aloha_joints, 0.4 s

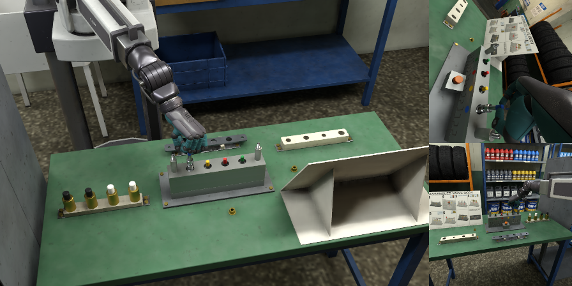R joints -20 85 41 9 -44 -46, 647 234 154, 29 -21 -93, 58 81 -1, 0, tips 18 37 104, 19 57 104, 7 32 71, -8 28 65, -17 31 57. Torso joints 715. Base. Camera 1531 130 1014, -72 14 -68, 21 98 -1
[-0.349, 1.479, 0.041, 0.150, -0.770, -0.797, 0.00, 0.018, 0.037, 0.104, 0.019, 0.057, 0.104, 0.007, 0.032, 0.071, -0.008, 0.028, 0.065, -0.017, 0.031, 0.057, 0.715, 0.000, 0.000, 0.000]

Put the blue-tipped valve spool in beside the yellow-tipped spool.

[-0.349, 1.464, 0.042, 0.152, -0.756, -0.799, 0.00, 0.018, 0.041, 0.101, 0.020, 0.051, 0.100, 0.007, 0.032, 0.071, -0.008, 0.028, 0.063, -0.016, 0.031, 0.057, 0.715, 0.000, 0.000, 0.000]
